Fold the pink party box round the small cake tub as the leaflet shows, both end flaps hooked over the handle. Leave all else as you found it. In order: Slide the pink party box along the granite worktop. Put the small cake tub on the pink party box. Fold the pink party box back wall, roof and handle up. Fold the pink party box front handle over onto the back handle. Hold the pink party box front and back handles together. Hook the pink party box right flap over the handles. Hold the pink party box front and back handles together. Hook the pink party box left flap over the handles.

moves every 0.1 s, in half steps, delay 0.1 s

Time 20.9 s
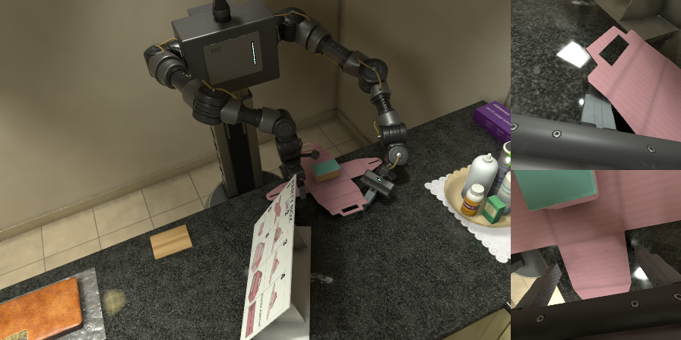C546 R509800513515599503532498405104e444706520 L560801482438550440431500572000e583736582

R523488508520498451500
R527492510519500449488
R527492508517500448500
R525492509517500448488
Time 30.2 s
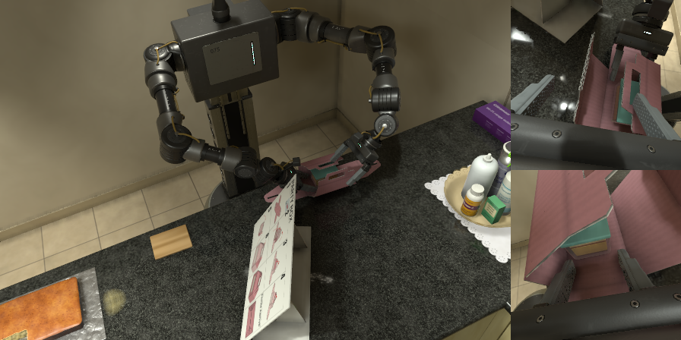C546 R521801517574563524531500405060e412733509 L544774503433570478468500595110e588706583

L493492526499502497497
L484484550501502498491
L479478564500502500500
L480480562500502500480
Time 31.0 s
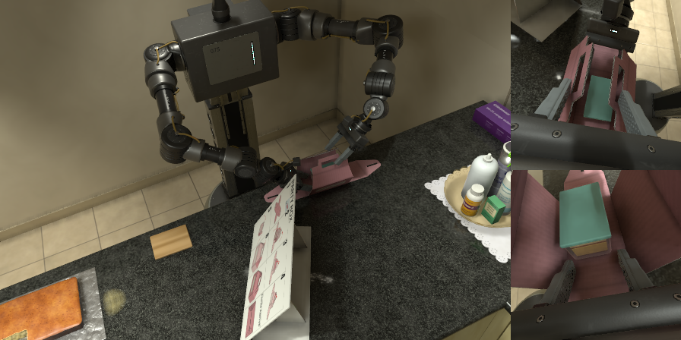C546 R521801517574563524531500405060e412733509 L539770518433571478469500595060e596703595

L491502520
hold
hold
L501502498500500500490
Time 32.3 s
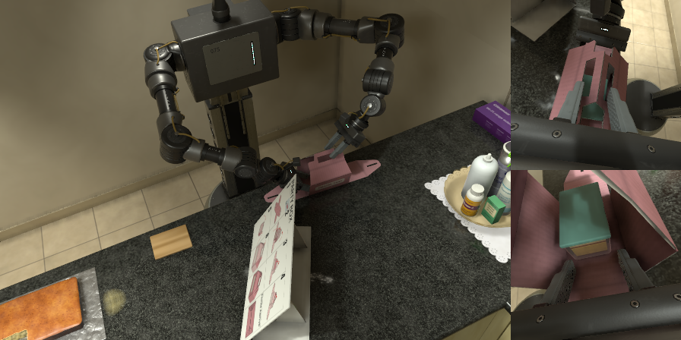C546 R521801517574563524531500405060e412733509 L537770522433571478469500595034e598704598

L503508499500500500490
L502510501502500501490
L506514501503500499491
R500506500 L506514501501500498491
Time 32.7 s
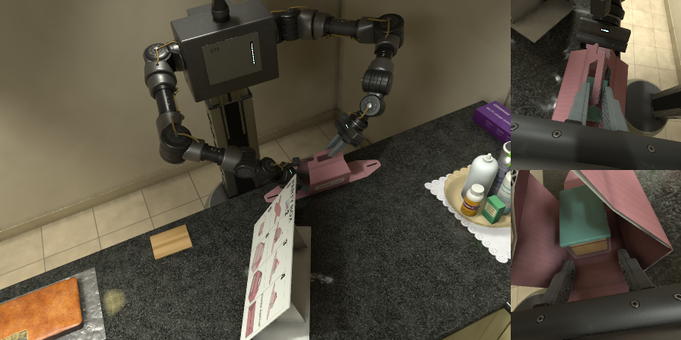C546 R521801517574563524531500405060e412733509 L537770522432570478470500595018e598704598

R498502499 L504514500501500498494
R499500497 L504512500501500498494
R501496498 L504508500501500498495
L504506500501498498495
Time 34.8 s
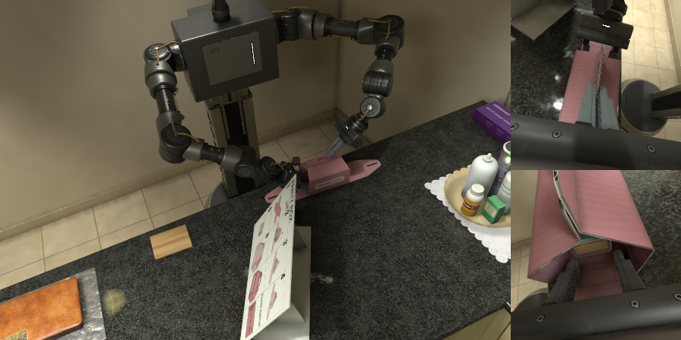C546 R521801517573564524531500405048e412733509 L537771522433571478469500595004e598705598

hold
R477490492
R453478486500502500496
R432470479499506502500
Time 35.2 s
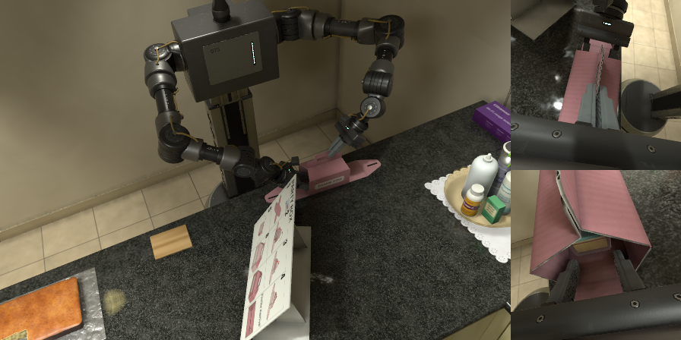C546 R519799516573564523530500405048e411732509 L537771522432570478469500595004e598705598

R425470479500512504491
R414472478501522507500
R405472478499532511493
R397476476498536512500
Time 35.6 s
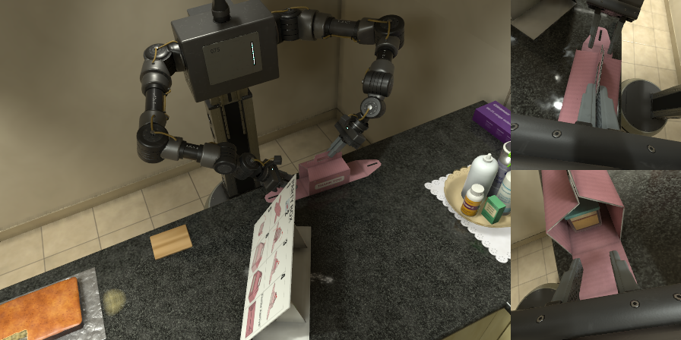C546 R503794512573567515520500402033e395727506 L537771522433571478469500595004e598705598

R396480473499534511489 L502502501
R395486468501526510500e411466509 L502490501
R398494465501520510493 L502478501
R415508467501514507500 L502470501
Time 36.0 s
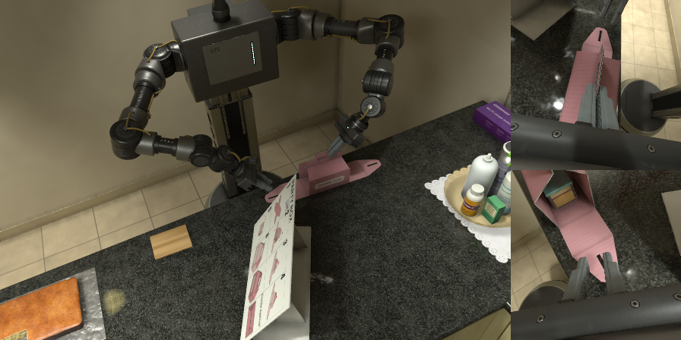C546 R482790506570572499498500400015e376721506 L537770522433571478469500595003e598705598

R437528477501510507500 L502468501
R466550488 L500464500
R490564497 L500464500
R514550503 L500478500
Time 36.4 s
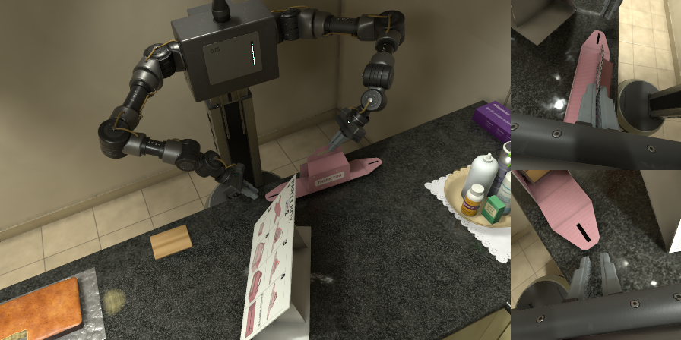C546 R471796502567574495492500400014e366721509 L537764522433571478469500595003e598701599

R527522508
R534502509 L500498500
R533494511
R529478509499492497500 L499510502
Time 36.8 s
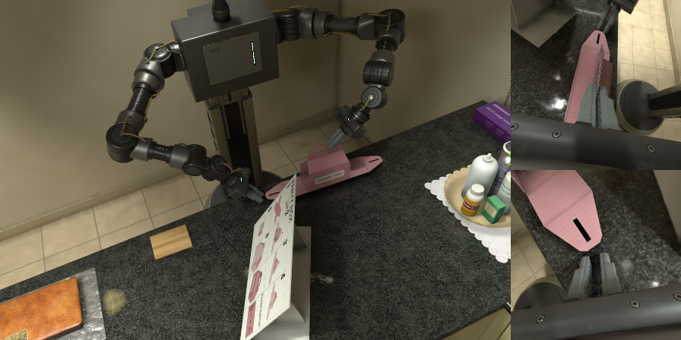C546 R476801503567574495493501400014e371726508 L538762522433571478469500595003e598700599

R524458506499482497500 L499522502
R522440505499476497500 L497530501
R527430508499476497500 L498532499
R540424510500476496500e534448489 L500532500
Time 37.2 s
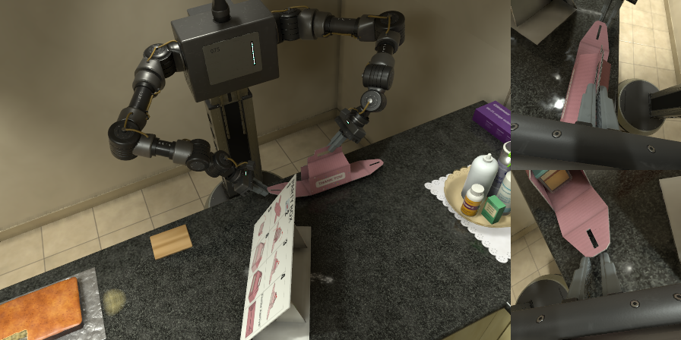C546 R481792505568573503504500400014e374722507 L537766522433571478469500595003e598702599

R551426514502476496500 L501532503
R561432517502476496500 L501522503
R567440518502476496500
R575448521499478497500
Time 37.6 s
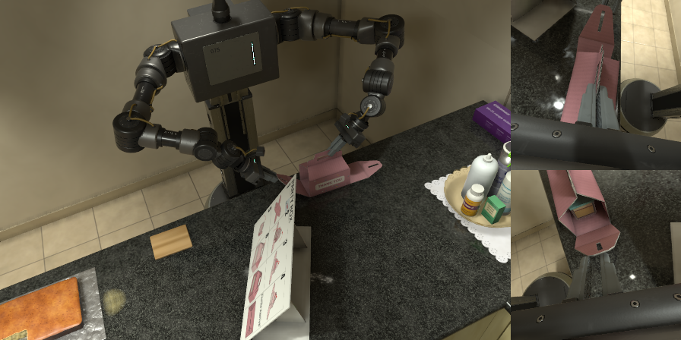C546 R491778508568572514520500402014e382713505 L537770522433571478469500595003e598705598

R579460522499482497500
R584472525
R580484525
R555492516500500500500
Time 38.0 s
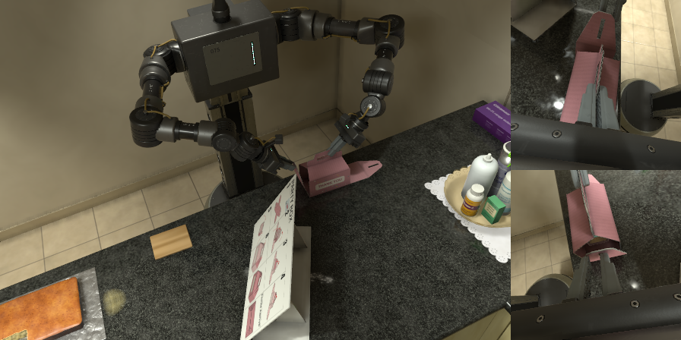C546 R507771512567571521530500405014e397709505 L537771522433571478469500595003e598705598

R524496506
hold
hold
hold
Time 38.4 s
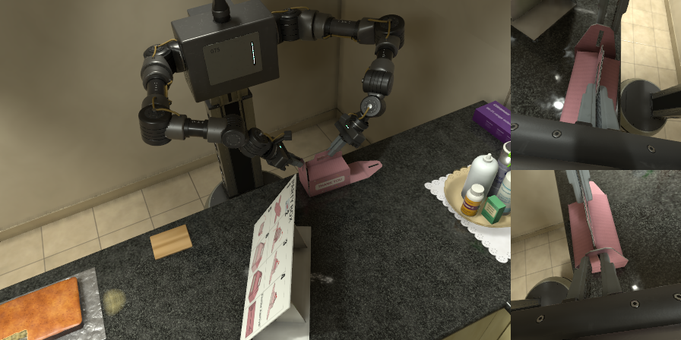C546 R512770514567571521530500405014e404708505 L537771522433571478469500595003e598705598

hold
L501502498
R502500496 L504502493
R502500492 L505502487
R503500490 L504504489500500500500
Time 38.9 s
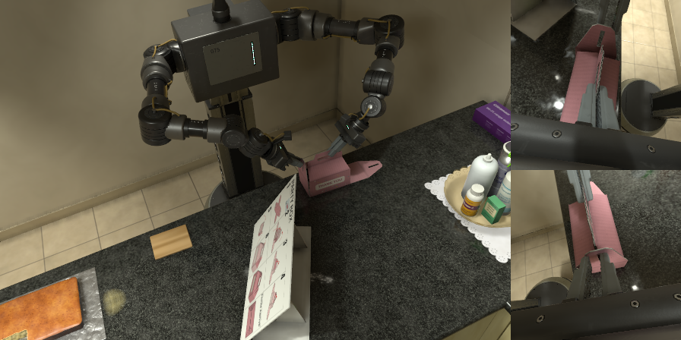C546 R512770513568571521530500405014e403708505 L538771521433571478469500595003e598705598

R504500489
hold
hold
L500502500
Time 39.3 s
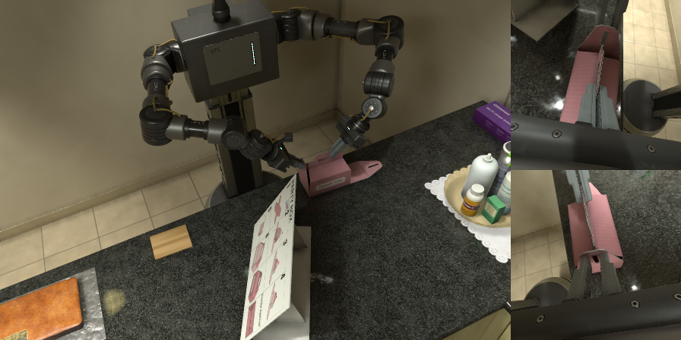C546 R513770512567571521530500405014e404708505 L538771520433571478469500595003e597705597

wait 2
R506502501
R514502503
R519504506
R519504506
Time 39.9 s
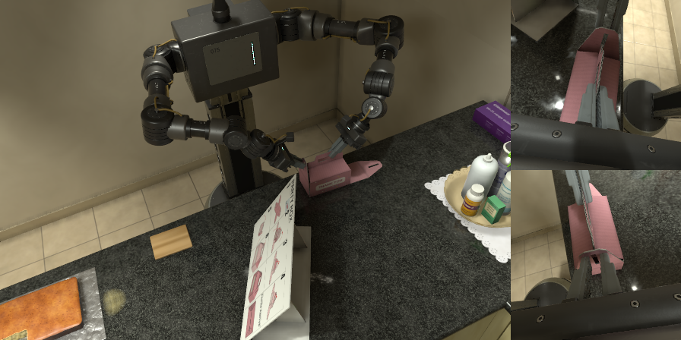C546 R514770512567571521530500405014e405708505 L538771520433571478469500595003e597705597

R518506505
R518506505
R518508505
R518508505
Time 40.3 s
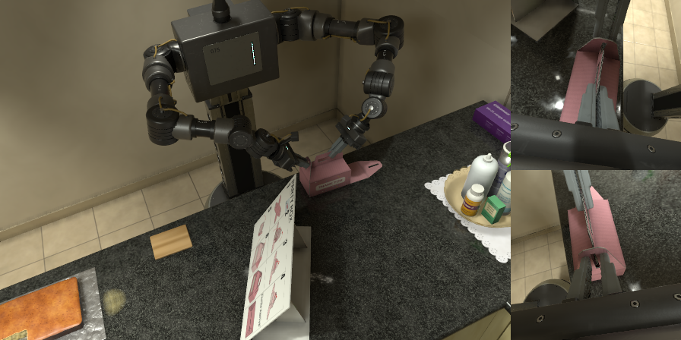C546 R518771513567571521530500405014e409709506 L538771520433571478469500595003e597705597

hold
R504498502500500500508
R496476500
R495454497
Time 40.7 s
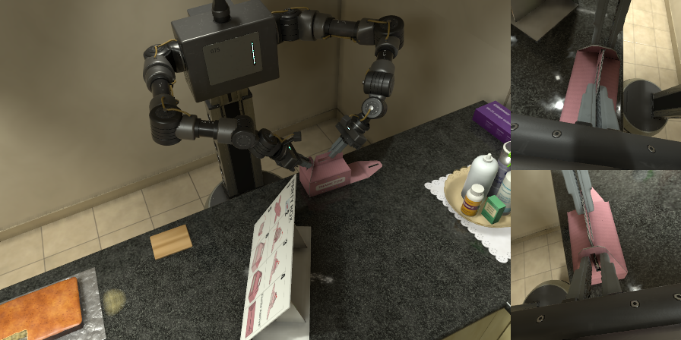C546 R519772514567571521530500405014e411710506 L538771520433571478469500595003e597705597

R508448502
R526460507
R537486511
R540508510
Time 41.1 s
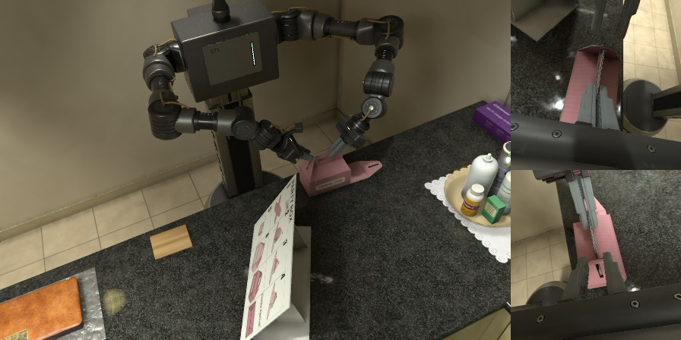C546 R522763515567571521530500405022e412705507 L538771520433571478469500595003e597705597

R537528511
R533532511
R521524507
hold
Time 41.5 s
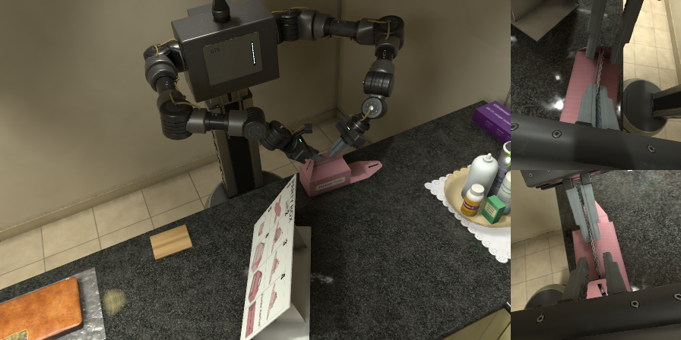C546 R529768517567571522530500405022e420707509 L538771520433571478469500595003e597705597

hold
R500500500
hold
R500500500500500500478 L501502498500500500506
L500500500
L500498500500500500515
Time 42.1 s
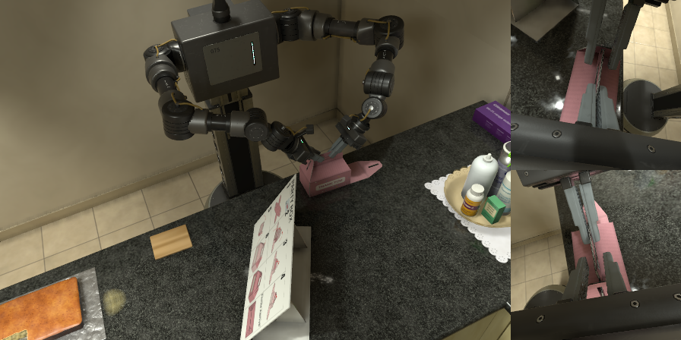C546 R529768517567571521530500405018e421708509 L538771520433571478469500595003e597705597

L500496500
L522486505
L561474517
L593476526
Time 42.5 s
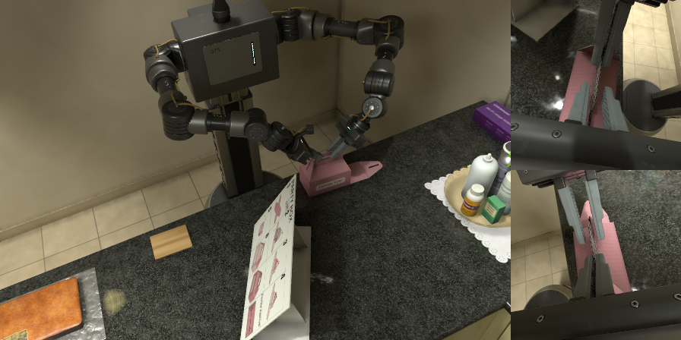C546 R529768517567571522530500405003e421708509 L539770520433571478469500595018e598704598

L602496530501500498500
L601522532502500496497
L600542529502500496497
R500500500 L598554529
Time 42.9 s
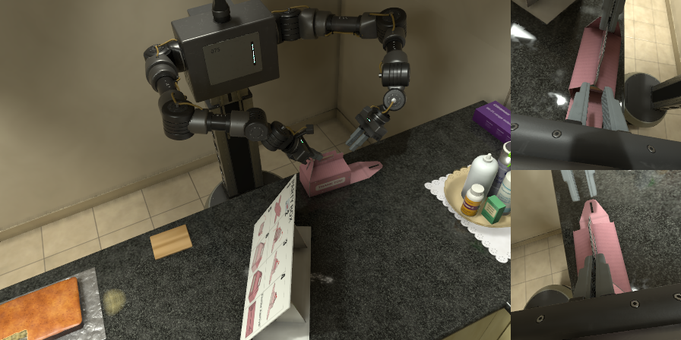C546 R529768517567571521530500405003e421708509 L558769526433571478469500595016e601702605

L597560530502500496500
R500492500 L599558531
R500480500 L599558531500500496500
R500468500 L591560529500500496500
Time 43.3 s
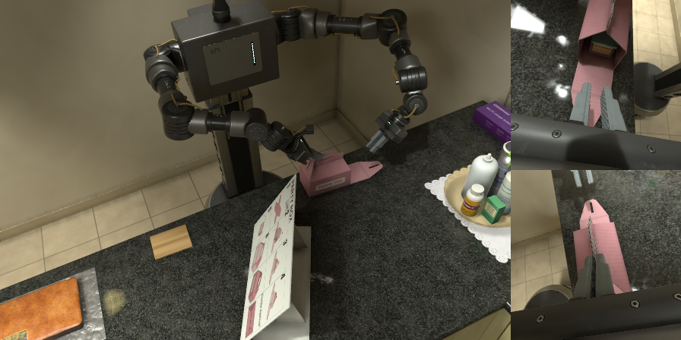C546 R529768517567571521530500405003e421708509 L577780532434573479469500595015e602705606

R500464500 L575564525
R500470500 L550572516502500496500
R500482500 L524580506
L494568499
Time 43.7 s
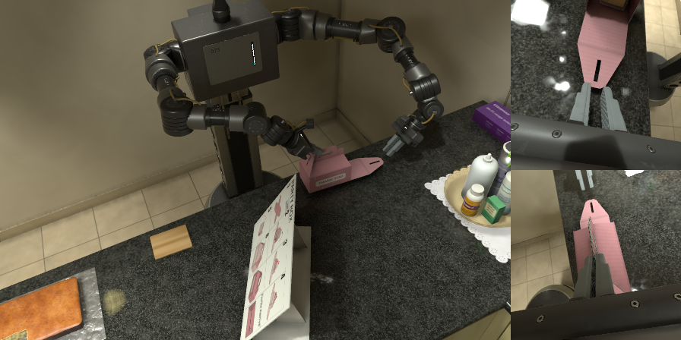C546 R530762517567571521530500405003e420704509 L593792537436574479469500595015e601710603

L468538492
R497506501 L461498488
R497518501 L466468491499500502500
R497530501 L474448493
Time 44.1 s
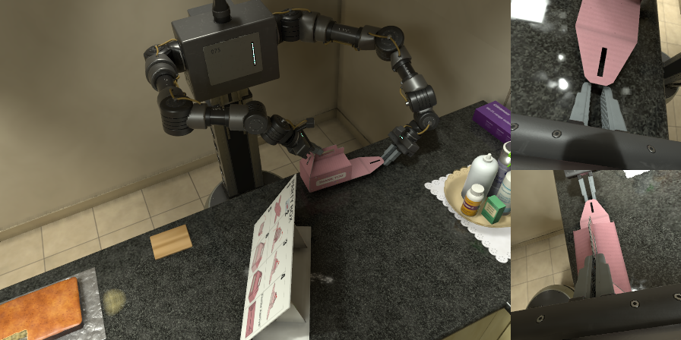C546 R530762517567571521530500405003e420704509 L589801536436574480469500595015e600716601

R502536501 L473434492
R502528501 L466428488498500504500
R499516502 L455424487
L445426484498500504500
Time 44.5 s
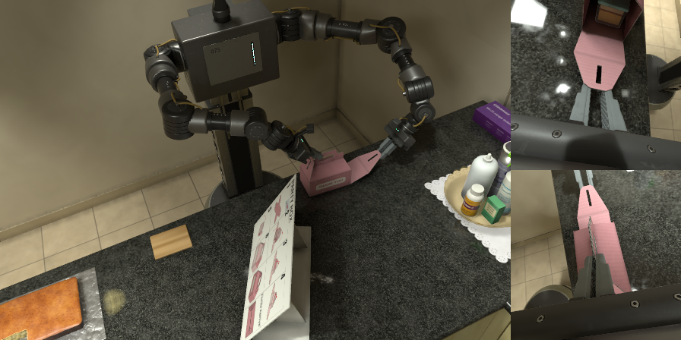C546 R530768517568571521530500405003e421708509 L584789534435573479469500595015e601709605

L437432482
L429444480500500504500
L422454476
L417466473
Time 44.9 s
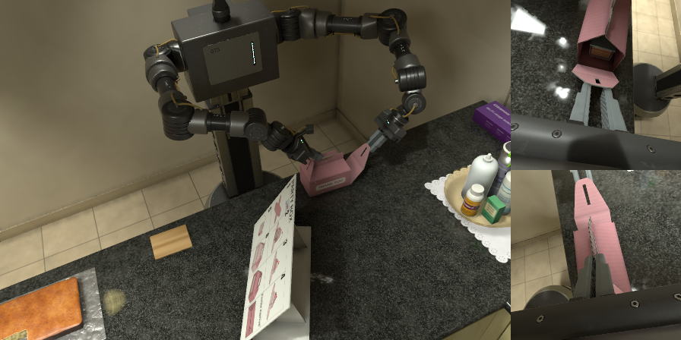C546 R530768517568570521530500405003e420708509 L572776530434572478469500595015e602704607

L414478474
L426488478
L450496487
L471500491
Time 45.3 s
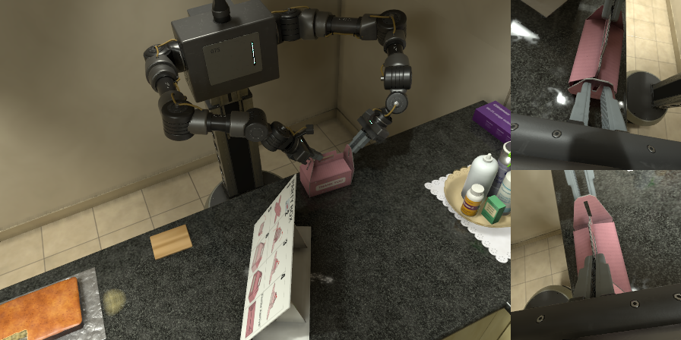C546 R529768517568570521530500405003e421708509 L556771525433571479469500595015e601704604

L481502494
L482504495
L482506495
L482508495
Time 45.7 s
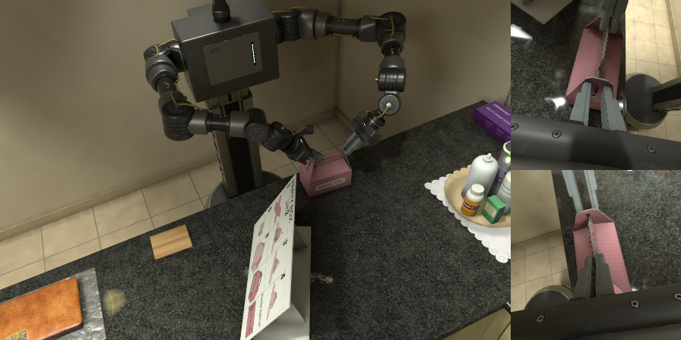C546 R529768517568570521530500405003e420708509 L551771524433571479469500595015e600705602

L481508494
L484506496
hold
hold
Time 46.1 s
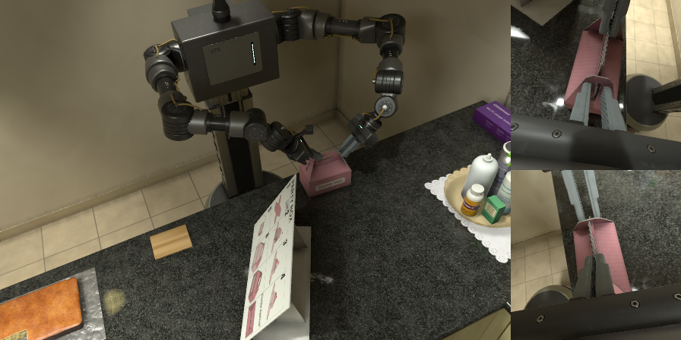C546 R529769517568570521530500405003e420708509 L549772523433571478469500595015e600706601

hold
L508488502
L523470508500500500511
L535448515
L539434521501500498538
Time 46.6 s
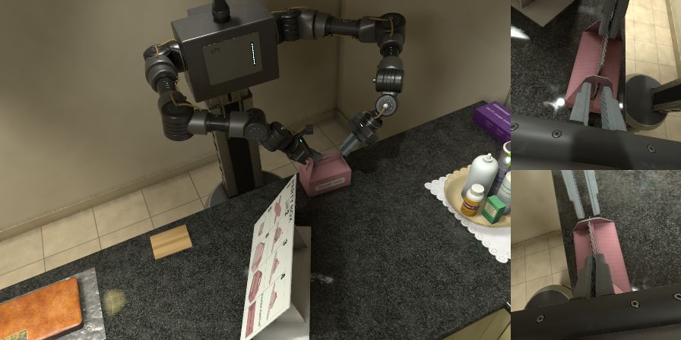C546 R529769517568570522530500405003e420708509 L550770523433571479469500595015e600704602

L535418524501502494500
L531406526503502490540
L529396530504500489533
L529400530503500490500
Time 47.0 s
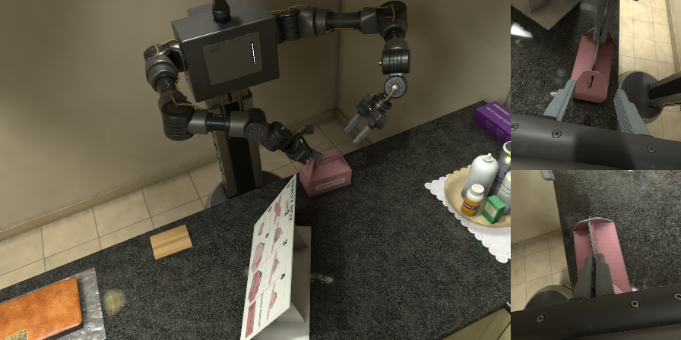C546 R529769517568570522530500405003e420708509 L557755528435573479470500595061e601695608

L521434520503500495500e495450518
L509472509
hold
hold
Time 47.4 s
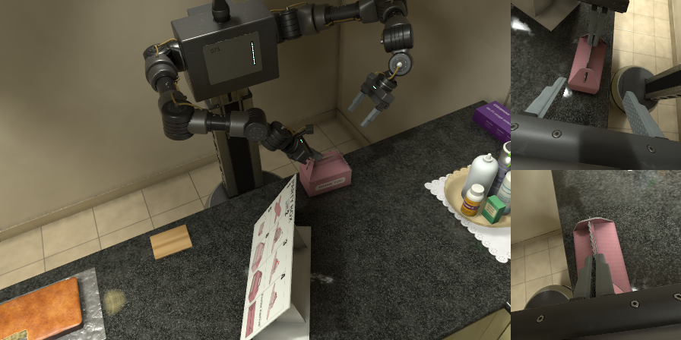C546 R529768517568570521530500405003e421708509 L561741532439576480469500595080e600685611

hold
hold
hold
L497500501
hold
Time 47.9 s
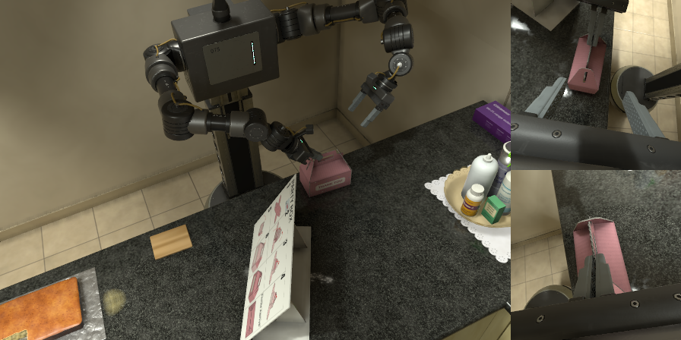C546 R529769517568570521530500405003e420708509 L561741532439577481469500595080e600685611

hold
hold
R500502500500500500527
hold
hold
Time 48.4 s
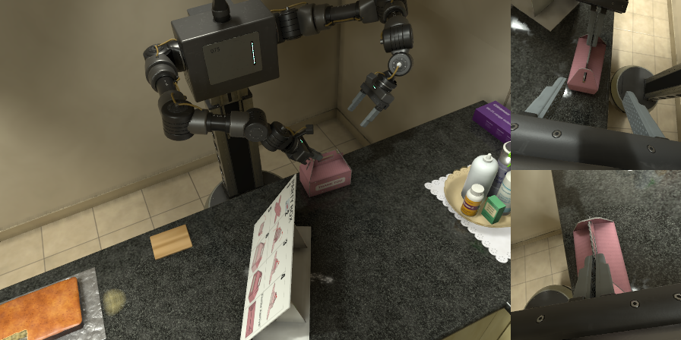C546 R529769517568570522530500405010e420708509 L561741532439577481469500595080e600685611

hold
R500498500
hold
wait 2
R489486496500500500515
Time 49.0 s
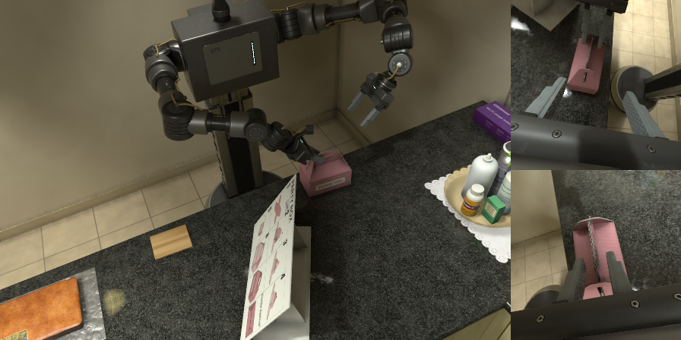C546 R529769517568570521530500405030e421708509 L561741532439577481469500595080e600685611

R469462490
R453440486500500500531
R443432487
R439430494501500503523e446442495
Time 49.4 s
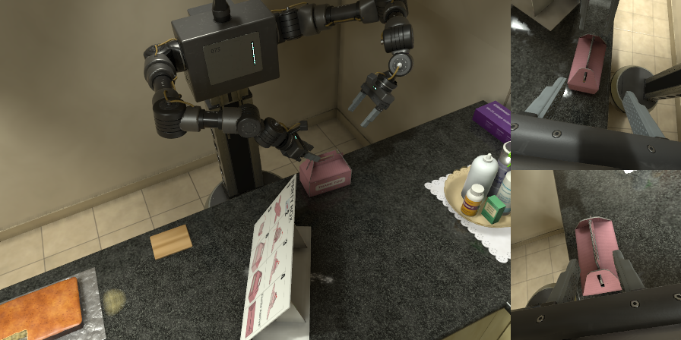C546 R523761515568570521530500405054e415704508 L561741532439576481469500595080e600685611

R436430504498500508500
R434426512496498511510
R431426517496498511500
R445440513497500510500
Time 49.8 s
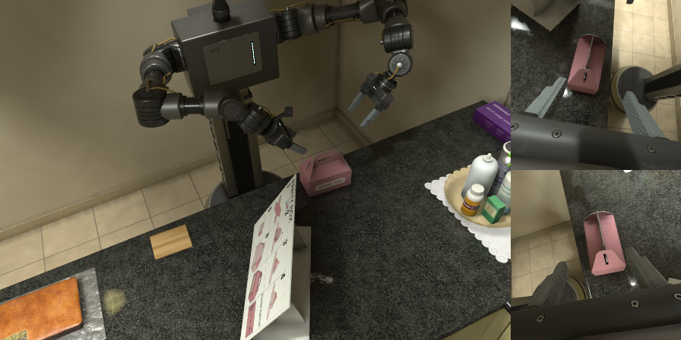C546 R511747516564574520530500405080e404692507 L561741532439576481469500595080e600685611

R468466508499500506500
hold
R500502500
L503500499
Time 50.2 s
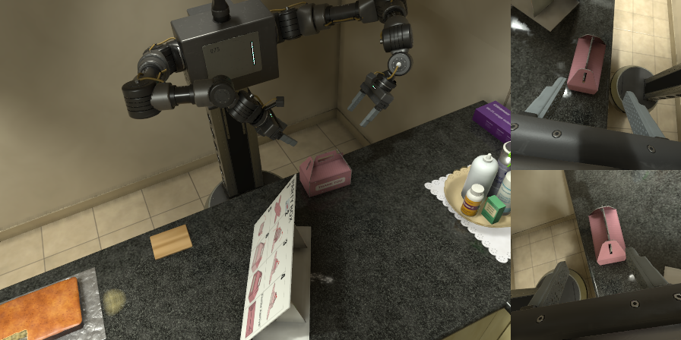C546 R505741517562576519530500405080e399685508 L560741532439577481469500595080e600685611

hold
hold
hold
hold
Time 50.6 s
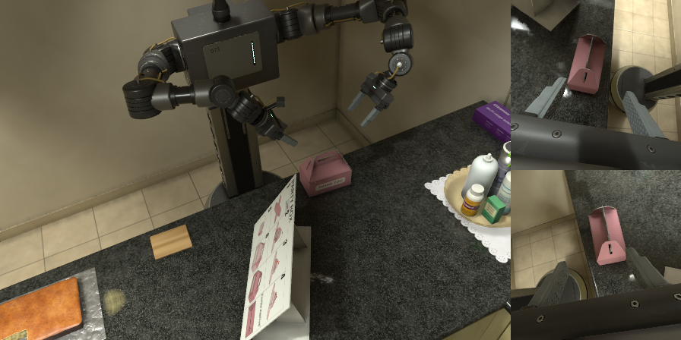C546 R505741517561576520530500405080e399685508 L561741532439577481469500595080e600685611

hold
hold
hold
hold
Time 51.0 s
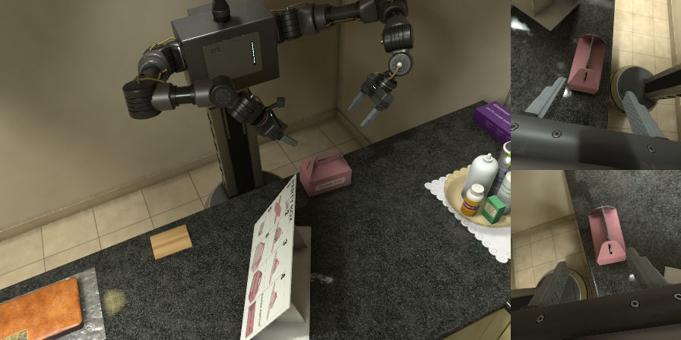C546 R505741517561577520530500405080e399685508 L561741532439576481469500595080e600685611

hold
hold
hold
hold
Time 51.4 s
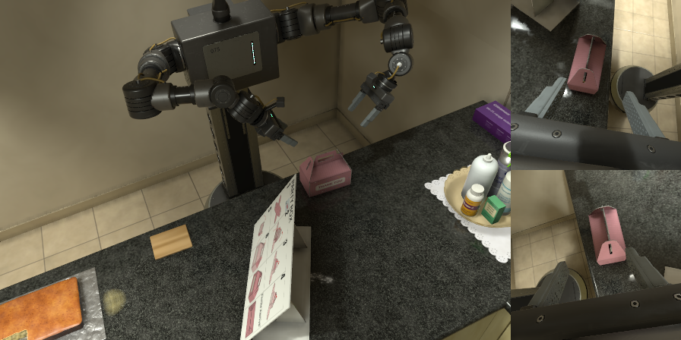C546 R505741517561576520530500405080e399685508 L561741532439577481469500595080e600685611

done
